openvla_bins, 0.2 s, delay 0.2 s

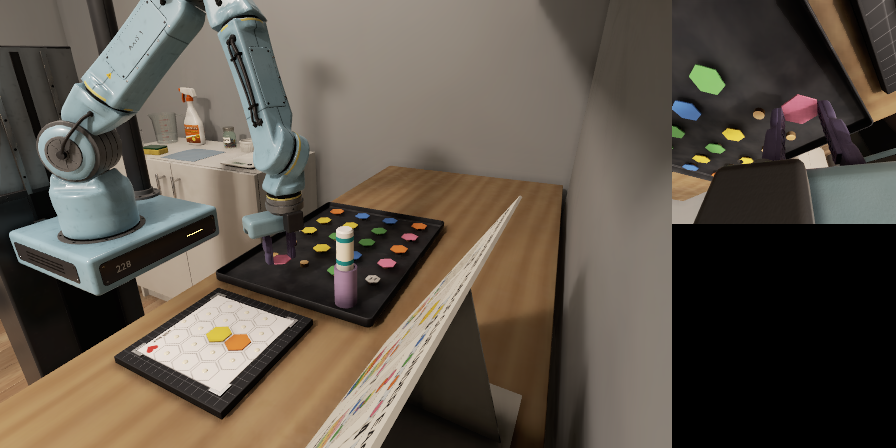R -92 54 757, 2 92 39, -85 22 -48, 34. Base. Camera 1184, -2 -92 -39

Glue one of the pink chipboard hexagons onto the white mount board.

127 142 95 128 128 128 110 128 128 128
